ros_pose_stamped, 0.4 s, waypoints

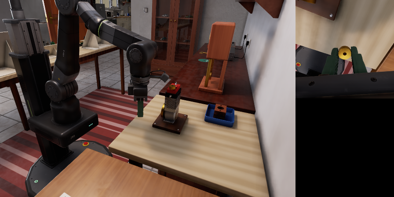R 556 -24 89, 1 0 -100, 53 -85 0, 23. Base. Camera 871 -540 448, -43 78 -45, 87 49 2
pose: {position: {x: 0.5561, y: -0.0244, z: 0.0887}, orientation: {x: 0.961, y: 0.276, z: 0.003, w: 0.001}}
gripper: {position: 0.0229}
base: {forward: 0.0000, left: 0.0000, turn_left: 0.000}

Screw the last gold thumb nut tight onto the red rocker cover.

pose: {position: {x: 0.5737, y: 0.0072, z: 0.1812}, orientation: {x: 0.771, y: 0.637, z: -0.001, w: 0.004}}
gripper: {position: 0.0165}
